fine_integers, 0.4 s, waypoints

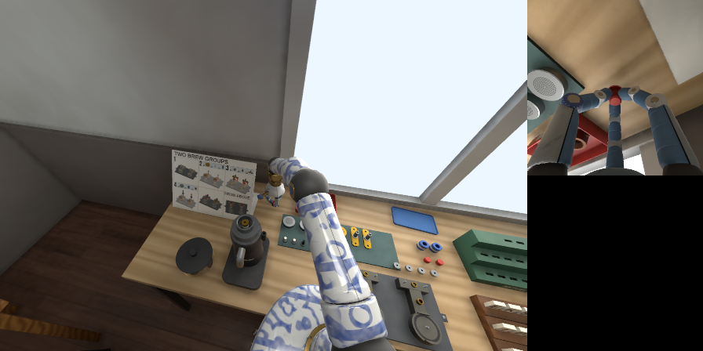R 605 253 49, 0 -1 -100, 92 38 0, 11, tips 0 -13 146, 12 7 146, -12 6 146. Base. Camera 19 170 845, 68 16 -72, 23 -97 0
60549,25346,4869,17388,26064,-85,1065,0,-1319,14560,1182,698,14564,-1155,610,14587,0,0,0

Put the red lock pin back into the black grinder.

52677,25163,17687,10800,29429,-5,1171,0,762,13340,-1416,-776,12566,1572,-915,12548,-4,-4,0
